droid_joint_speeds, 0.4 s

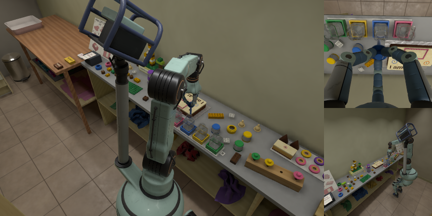R joints -27 -9 112 -5 68 -36, 309 144 227, 0 -1 -100, 44 90 -1, 13, tips 0 -12 146, 13 8 146, -14 8 146. Torso joints 215. Base. Camera -363 -451 1001, 46 58 -67, 76 -65 -5

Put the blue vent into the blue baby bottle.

[-0.06, 0.03, 0.04, -0.01, -0.06, 0.07, 1.00, 0.000, 0.000, 0.000, 0.000, 0.000, 0.000, 0.000, 0.000, 0.000, 0.000, 0.000, 0.000, 0.000]
